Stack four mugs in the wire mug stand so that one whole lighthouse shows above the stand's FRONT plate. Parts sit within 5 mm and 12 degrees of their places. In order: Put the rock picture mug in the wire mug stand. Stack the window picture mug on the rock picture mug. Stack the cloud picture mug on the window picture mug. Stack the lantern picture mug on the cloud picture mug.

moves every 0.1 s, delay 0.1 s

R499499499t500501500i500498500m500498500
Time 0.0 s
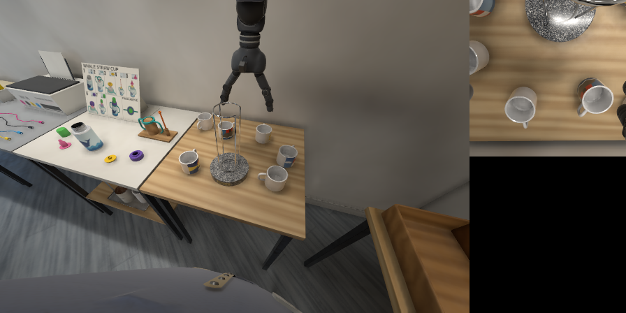C546 R515571388500600500407500536152t500408677i515590678m485590678e595465314

Rt500494496
Rt500509503i500483505m500483505
Rt500512505i500483505m500483505
Rt500514505i500483504m500483504
Rt500509503i500483503m500483503
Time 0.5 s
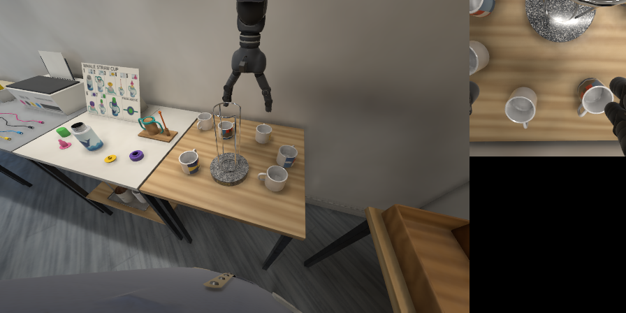C546 R515571388500600500407500536136t500416680i515575683m485575683e595465314

Ri500483502m500483502
Rt500505501i500483502m500483502
Rt500505501i500483501m500483501
Rt500505500i500483500m500483500
Rt500505500i500483499m500483499
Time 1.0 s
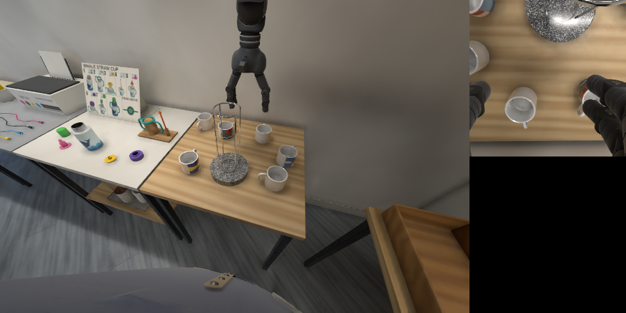C546 R515571388500600500407500536101t500426682i515549685m485549685e595465314

Rt500505500i500483498m500483498
Rt500508500i500483498m500483498
Rt500509500i500483497m500483497
Rt500509499i500484496m500484496
Rt500509499i500484495m500484495
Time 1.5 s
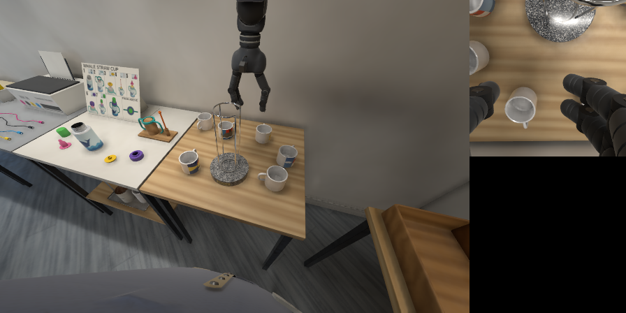C546 R515571388500600500407500536064t500437682i515523682m485523682e595465314

R497498499t500509498i500488495m500488495
Rt500509498i500491496m500491496
Rt500509498i500494497m500494497
Rt500509497
Rt500508497
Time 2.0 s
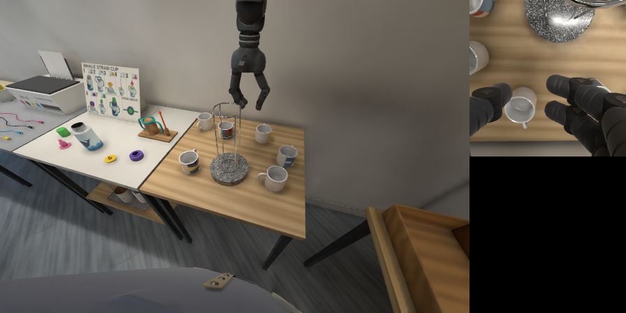C546 R515571388500600500407500536033t500451679i515507676m485507676e595464314

R499499500500499500500
R499499501500494499500
R499499503500487499500
R500499505500478499500
R503499506500470499500e489491496
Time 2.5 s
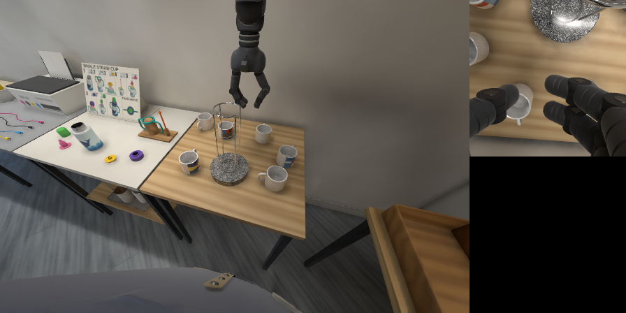C546 R515571390501600500403501523026t500458676i515506676m485506676e593464314

R507499507500462498500e487487492
R510499509501456498500e488487491
R513500511501453498500e491488491
R516502513501453498500e492488491
R518503515502453498500e494490492
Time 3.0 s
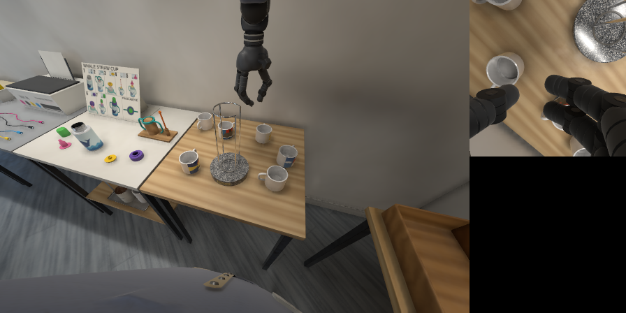C546 R521571395503600502414504449026t500458676i515506676m485506676e588457309

R517505516502453499500e496492493
R515507518502452499500
R512510520503452499500
R507512521503452500500
R503514520503453500500e494502504
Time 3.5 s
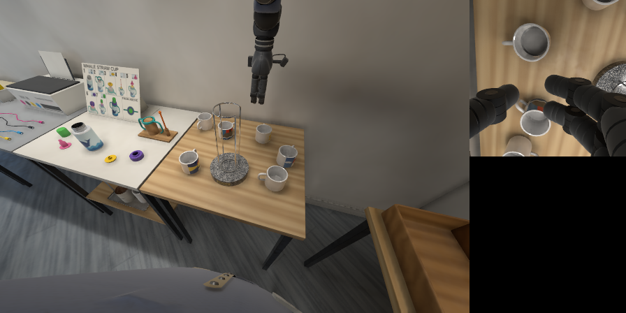C546 R529576405501600507485507401026t500458676i515506676m485506676e585453306

R498516517503453501500e492503505
R494517515503452501500
R491517514503452502500
R488516514503453502500
R486516514502453502500
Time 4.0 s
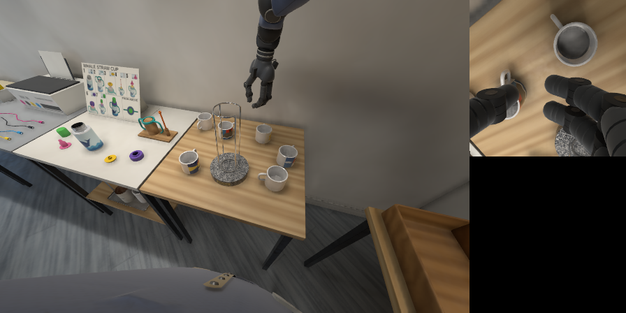C546 R528585414492599508566511426026t500458676i515506676m485506676e580454309

R482517514502453502500e478513516
R479516514501453503500e474516518
R476515514501453503500
R474515514500454503500
R472514513500456503500e474528525
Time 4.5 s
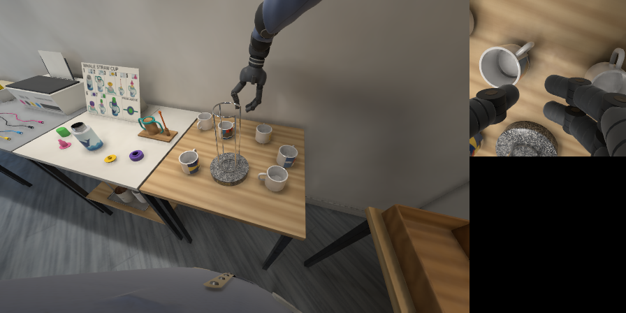C546 R517594422484599499599516503026t500458676i515506676m485506676e567461316

R472513511500460502500e481531525
R475511508500466502500e485530522
R480508505500475502500e487524517
R486504503500484501500e490517512
R493501501500492500500e495511507
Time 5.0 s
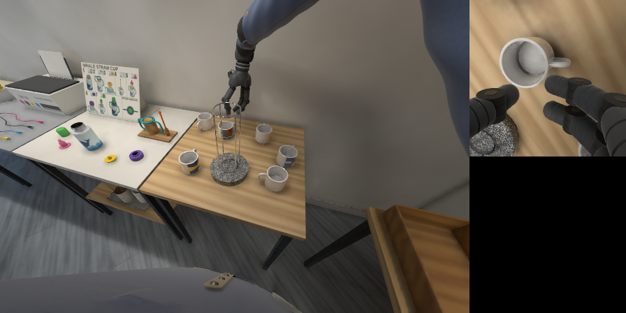C546 R505600426485598488578519559026t500458676i515506676m485506676e556474326

hold
hold
R500498499
hold
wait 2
R500498499
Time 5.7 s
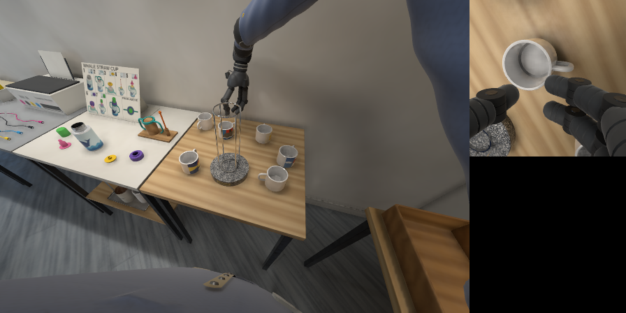C546 R504601427486598487576519562026t500458676i515506676m485506676e555475328

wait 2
R500499499
hold
R499502500
R498506501
R497513502e502515509
R496519504501500501500e506522514
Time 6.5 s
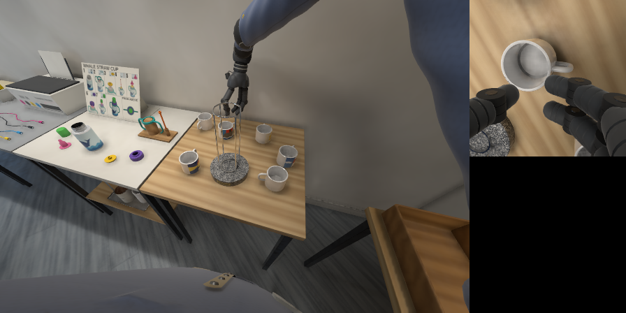C546 R504602427486598487576519562026t500458676i515506676m485506676e554476329

R496526505e508528517
R497530504e507531518
R497531501e507531517
R497529500e507530515
R498523498e505524512
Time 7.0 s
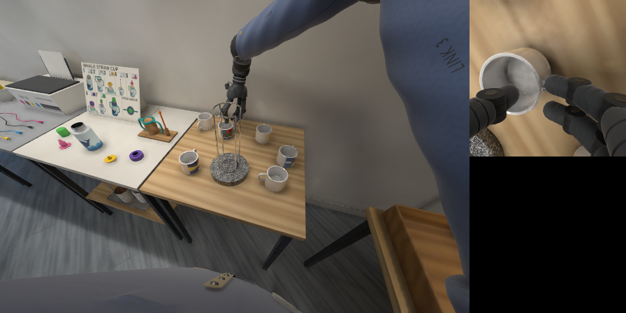C546 R502616429485598488576520563026t500458676i515506676m485506676e558489336

R498516497e504518508
R497508497e502512505
hold
hold
hold
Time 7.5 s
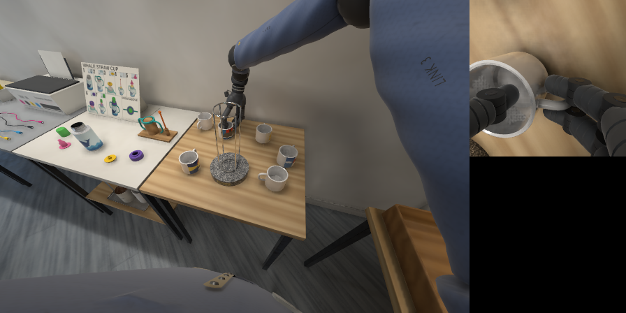C546 R501624429485598488576519563026t500458676i515506676m485506676e561495339

R500499499500501500500t500511501i500493495m500493495
Rt500515500
Rt500515499i500494495m500494495
Rt500516498i500495495m500495495
Rt500515498i500495496m500495496
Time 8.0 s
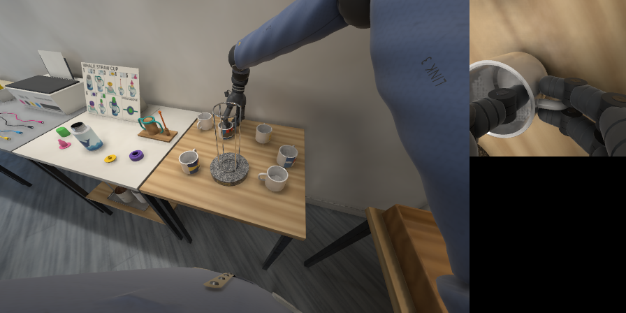C546 R502624429485598488576519562006t500471677i515500671m485500671e561495339

Rt500515498i500495496m500494495
Rt500515496i500495495m500494494
Rt500516495i500493494m500492494
Rt500516495i500491493m500489493
Ri500487492m500488492
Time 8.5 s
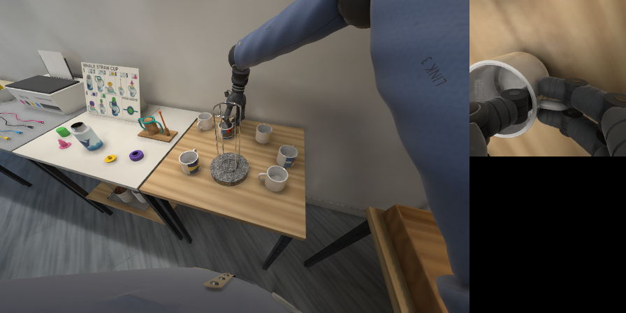C546 R501624429485598488576519562000t500482676i515500668m485500668e561495339

Ri500488492
hold
R499498499
R500491499
R500482499
R501468498500504500500
R501456495500508499500
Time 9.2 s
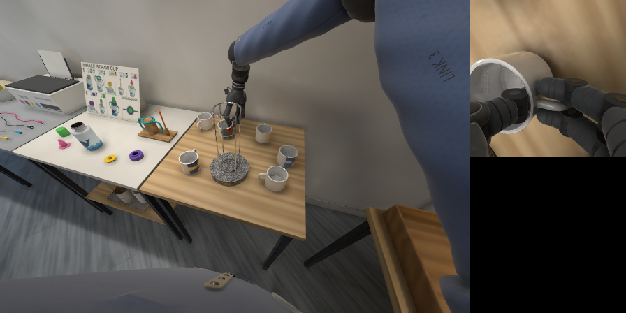C546 R502619428485598488576519561000t500481678i515499667m485499667e561493338

R503445490501511499500
R503439485500513500500
R505436482500514500500
R504437479499515499500
R503439475499515499500
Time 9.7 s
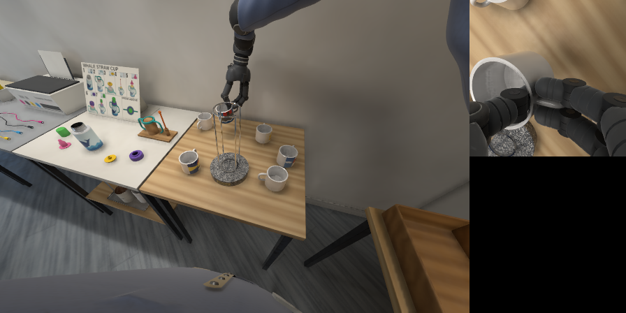C546 R503590422484598493589517543000t500480678i515497666m485497666e569476328

R502440472499514500500
R503441468499514500500
R503443465499515499500
R503445460499515499500e523475472
R502448456499514500500e526477471
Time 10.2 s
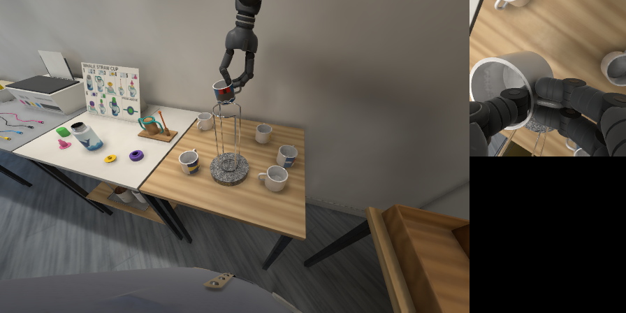C546 R505559406484599498597516517000t500480678i515497666m485497666e579457312

R503455450499514500500
R504463444499515499500
R504474438499515499500
R504486436498514499500
R503498440498513500500
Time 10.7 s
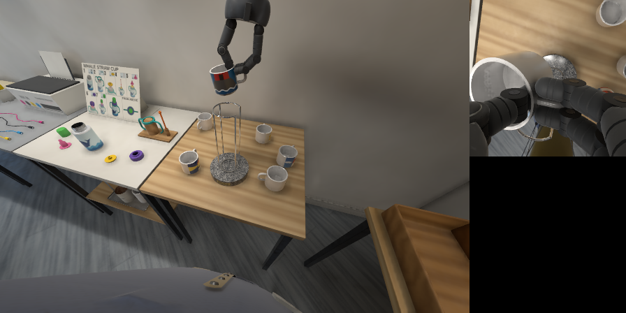C546 R507540378485599503598515490000t500480678i515497666m485497666e597446294

R502505449498511500500
R501507463498508500500
R500506476498505500500
R499503488499502500500e505500497
Re501499499
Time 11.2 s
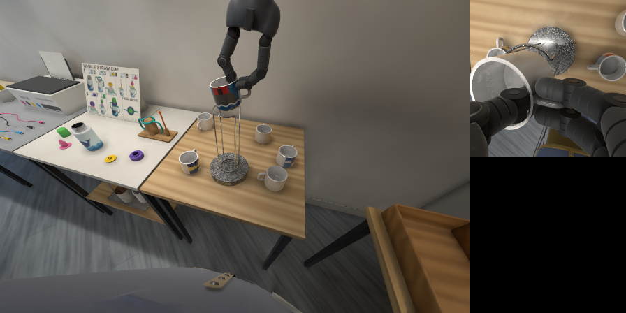C546 R509543357486599504596515475000t500480678i515497666m485497666e611447287

hold
hold
hold
hold
R498498499
R497499499
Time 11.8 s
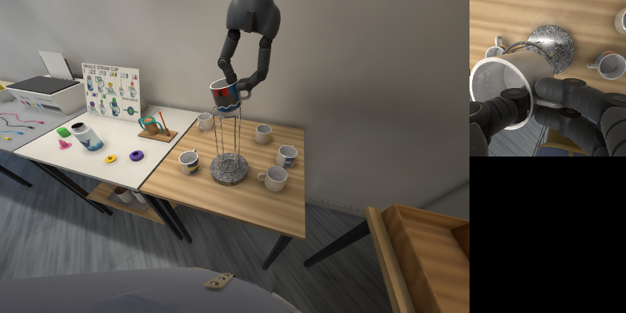C546 R509543357486599504596515475000t500480678i515497666m485497666e611446286

hold
hold
hold
R500499500500501502500
R500499502500502504500
R501499503501503506500
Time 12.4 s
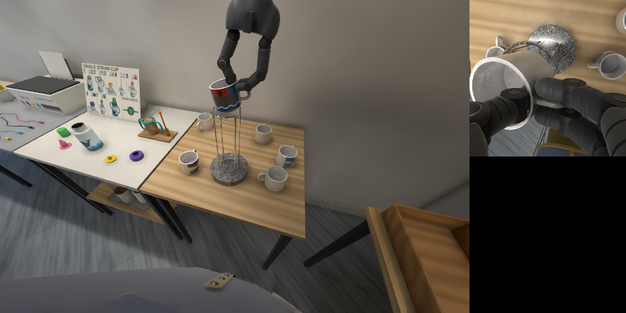C546 R509543357485599504595515474000t500480678i515497666m485497666e612447286

R500500502501502506500
R499502500
R498504500
R497506500
R498506499
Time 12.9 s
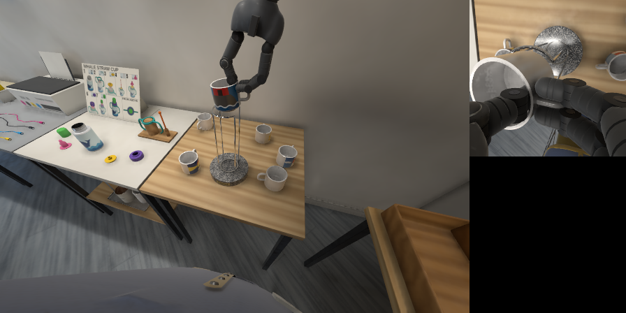C546 R509545358478598505593522472000t500480678i515497666m485497666e618451288

R498505499
R498505499500500501500
R498506499501500502500
R500507499501501504500
R502509498502500507500
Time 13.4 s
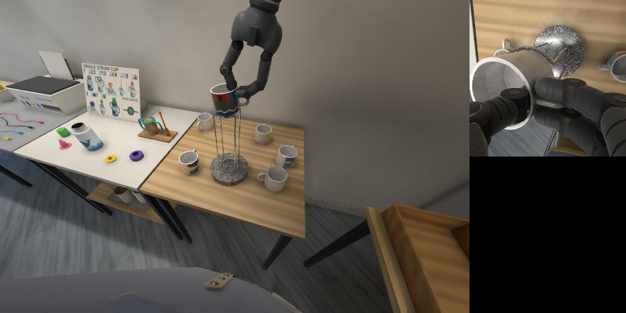C546 R508549358477597505593523472000t500480678i515497666m485497666e620454290

R504512498503500508500
R504516498502500507500
R502520499501500506500
R499528499e514520508
R499534500e507517511
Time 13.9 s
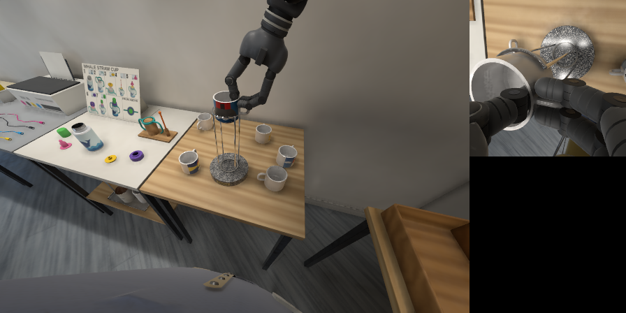C546 R510557358466594508590535472000t500480678i515497666m485497666e633465292

R499542499e505520516
R499547499e506524519
R499549499e505527520
R499549499e504527520
R499550499e503528520
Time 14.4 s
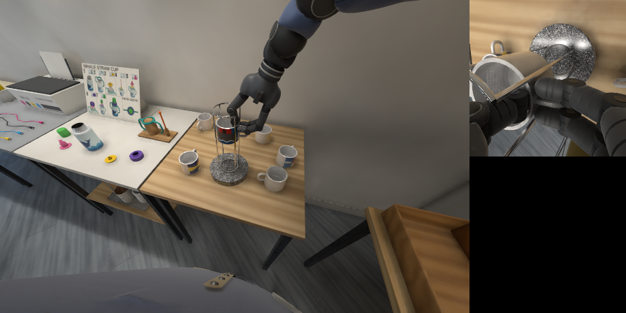C546 R510580358466594508589535472000t500480678i515497666m485497666e634475300

R499549499e502529520
R499549499e502530520
R499547499e501530519
R499535499e501523514
R499521499
